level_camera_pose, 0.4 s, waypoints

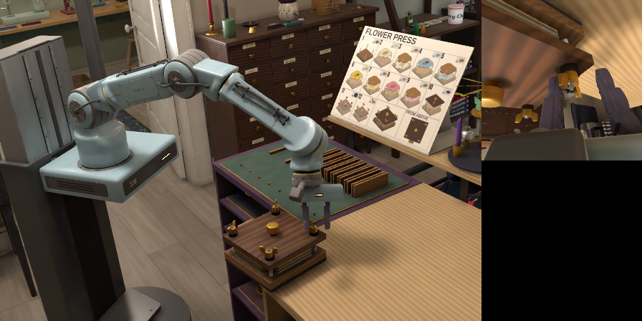R 87 690 1104, -3 95 -31, 99 -1 -13, 34. Base. Camera 788, -4 42 90, 100 10 0
R522673526497595469599499487034 B500500500

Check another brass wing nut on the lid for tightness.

R522673526497595469599499487000
